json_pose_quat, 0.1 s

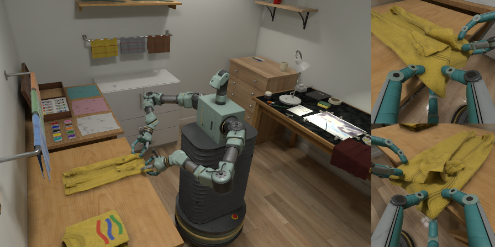R 532 -78 812, 61 58 -54, 40 -81 -42, 34, tips 0 -21 147, 24 14 146, -24 14 146. L 533 59 812, 58 -60 -54, -43 -80 42, 39, tips 0 27 146, 24 -14 146, -24 -14 147. Base. Camera 927 1214 1822, -42 -76 -50, -89 46 4
{"right": {"position": [0.532, -0.078, 0.812], "rotation": [0.288, -0.871, -0.105, -0.383], "gripper": 0.034, "thumb": [0.000, -0.021, 0.147], "index": [0.024, 0.014, 0.146], "middle": [-0.024, 0.014, 0.146]}, "left": {"position": [0.533, 0.059, 0.812], "rotation": [0.295, 0.870, -0.122, 0.375], "gripper": 0.039, "thumb": [0.000, 0.027, 0.146], "index": [0.024, -0.014, 0.146], "middle": [-0.024, -0.014, 0.147]}, "base": [0.000, 0.000, 0.000]}

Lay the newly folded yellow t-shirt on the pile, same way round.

{"right": {"position": [0.529, -0.080, 0.812], "gripper": 0.025, "thumb": [0.000, -0.015, 0.147], "index": [0.020, 0.011, 0.146], "middle": [-0.020, 0.012, 0.146]}, "left": {"position": [0.530, 0.061, 0.812], "gripper": 0.031, "thumb": [0.000, 0.023, 0.146], "index": [0.020, -0.012, 0.146], "middle": [-0.020, -0.012, 0.147]}}
